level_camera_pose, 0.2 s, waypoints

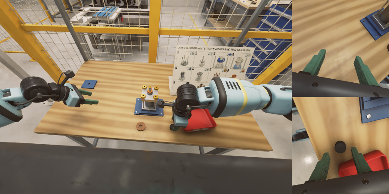R 142 501 230, 0 100 0, 7 0 100, 48. L -272 433 337, 48 77 42, 66 0 -75, 64. Base. Camera 558, 0 78 62, 100 0 0
R535625308500600500507500600048 L432608334548577542566500425064 B500500500

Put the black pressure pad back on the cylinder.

R535627308500600500508500600048
